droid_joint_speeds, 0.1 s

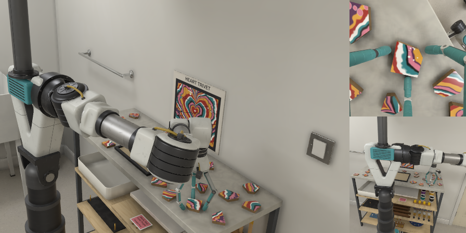R joints 109 92 -127 135 76 -78 -59, 358 -418 12, 0 0 -100, -25 97 0, 70, tips 0 -41 199, 36 21 200, -36 21 199. Torso joints 395. Base. Camera -496 -1087 792, 68 63 -38, 69 -72 6

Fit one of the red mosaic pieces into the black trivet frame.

[0.03, 0.01, 0.05, 0.01, 0.07, -0.07, -0.01, 0.68, 0.000, 0.053, -0.010, -0.076, -0.041, -0.015, 0.074, -0.042, -0.015, 0.000, 0.000, 0.000, 0.00]
